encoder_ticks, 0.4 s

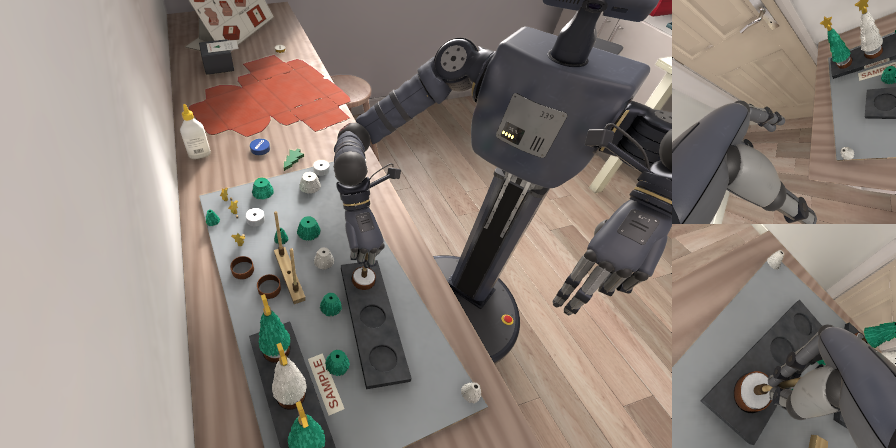R joints 39 33 -32 106 63 -85 -22, 515 -132 120, 1 -5 -100, 43 90 -4, 0, tips 15 37 124, 23 48 125, 6 54 126, -10 40 64, -22 40 57. L joints 98 59 -64 119 78 -98 56, 486 237 378, 0 0 -100, -100 0 0, 96, tips 15 12 123, 23 -106 124, 6 -106 125, -10 -40 67, -21 -38 60. Torso joints 765. Base. Camera 986 184 883, -49 -43 -75, -67 74 1
2490,2422,1680,3251,2769,1081,1803,0,15,37,124,23,48,125,6,54,126,-10,40,64,-22,40,57,3169,2714,1316,3399,2932,937,2687,96,15,12,123,23,-106,124,6,-106,125,-10,-40,67,-21,-38,60,765,0,0,2048

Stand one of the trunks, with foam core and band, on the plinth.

2506,2422,1684,3258,2779,1064,1815,3,15,33,125,24,52,126,6,57,126,-10,40,64,-21,40,58,3169,2714,1317,3399,2932,937,2687,96,15,12,123,23,-106,124,5,-106,125,-10,-41,67,-21,-38,60,765,0,0,2048
